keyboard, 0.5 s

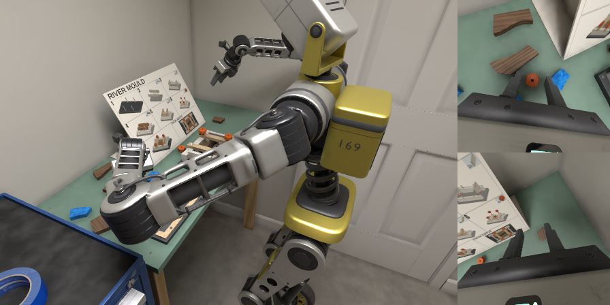R -42 409 1182, -46 81 37, 63 0 78, 42. L -299 569 703, -27 83 49, 88 0 47, 46. Base. Camera 614, 1 55 83, 100 -2 0

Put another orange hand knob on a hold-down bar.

L> f8 e1 x3
